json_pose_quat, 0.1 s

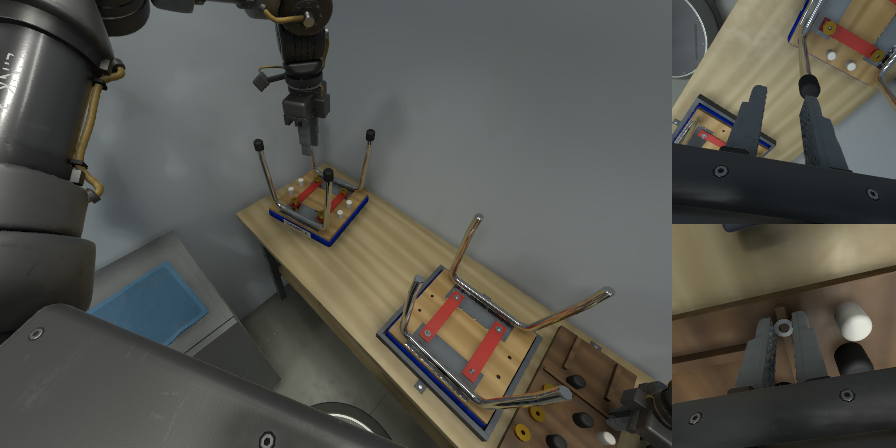R 372 -537 33, 0 -1 -100, -89 46 0, 15. L 601 249 410, 0 -1 -100, 100 -2 0, 29. Base. Camera 123 25 753, 61 21 -76, 32 -95 0
{"right": {"position": [0.372, -0.537, 0.033], "rotation": [0.001, 0.517, -0.856, 0.003], "gripper": 0.015}, "left": {"position": [0.601, 0.249, 0.410], "rotation": [0.003, 0.713, 0.701, -0.002], "gripper": 0.029}, "base": [0.000, 0.000, 0.000]}

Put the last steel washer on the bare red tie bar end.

{"right": {"position": [0.372, -0.536, 0.046], "gripper": 0.012}, "left": {"position": [0.601, 0.250, 0.410]}}
